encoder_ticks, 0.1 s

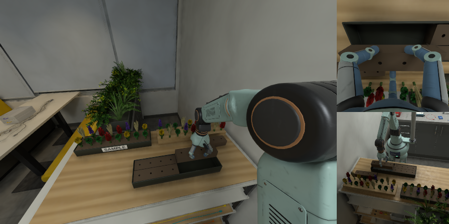R joints 6 13 108 1 51 -65, 431 -46 126, -1 0 -100, 52 86 -1, 71, tips 0 -43 146, 35 17 146, -42 24 147. Torso joints 270. Base. Camera 61 193 660, 83 -16 -54, -19 -98 0
2116,2200,3278,2058,2626,1303,71,0,-43,146,35,17,146,-42,24,147,270,0,0,2048

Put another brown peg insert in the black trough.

2116,2206,3278,2058,2620,1304,56,0,-39,146,27,18,145,-29,17,145,270,0,0,2048
